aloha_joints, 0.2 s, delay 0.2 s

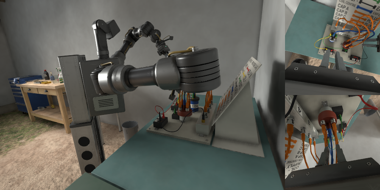R joints 98 51 -91 140 -42 -21 116, 463 -102 1012, 44 68 -58, -84 54 -1, 23. L joints 142 35 -106 120 -61 20 -32, 491 149 1169, 41 -29 -87, -58 -81 0, 18. Torso joints 661. Base. Camera 140 -895 1237, 12 96 -26, 98 -15 -9
[2.482, 0.613, -1.843, 2.092, -1.070, 0.354, -0.562, 0.17, 1.718, 0.883, -1.586, 2.449, -0.740, -0.360, 2.026, 0.21, 0.661, 0.000, 0.000, 0.000]

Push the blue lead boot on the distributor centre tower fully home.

[2.482, 0.614, -1.843, 2.095, -1.069, 0.352, -0.560, 0.17, 2.029, 0.915, -1.499, 2.313, -0.933, 0.287, 1.981, 0.36, 0.662, 0.000, 0.000, 0.000]
